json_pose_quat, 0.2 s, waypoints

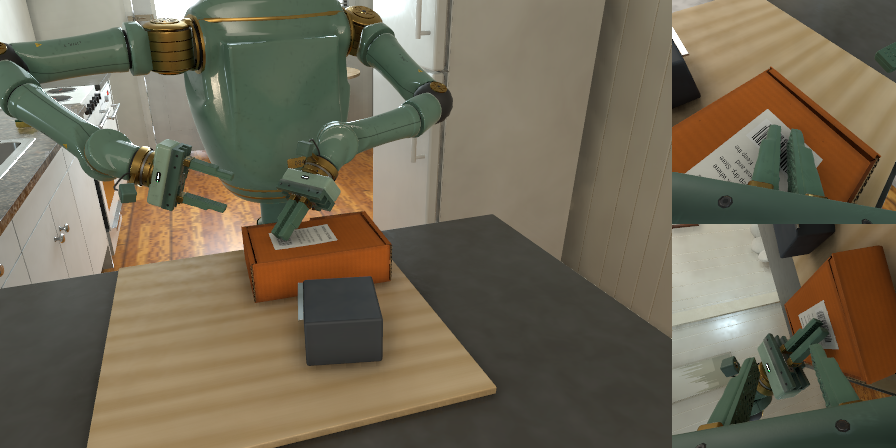R 392 -271 185, 56 77 -31, -14 -28 -95, 50. L 437 -183 101, 28 -74 -61, -94 -33 -3, 8. Base. Camera 1236 -530 509, -79 45 -42, 51 86 -3
{"right": {"position": [0.392, -0.271, 0.185], "rotation": [0.553, -0.776, 0.230, -0.195], "gripper": 0.050}, "left": {"position": [0.437, -0.183, 0.101], "rotation": [0.245, 0.728, -0.523, 0.369], "gripper": 0.008}, "base": [0.000, 0.000, 0.000]}

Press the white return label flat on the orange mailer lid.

{"right": {"rotation": [0.553, -0.777, 0.231, -0.193]}, "left": {"position": [0.436, -0.185, 0.098], "rotation": [0.243, 0.729, -0.524, 0.367], "gripper": 0.009}}
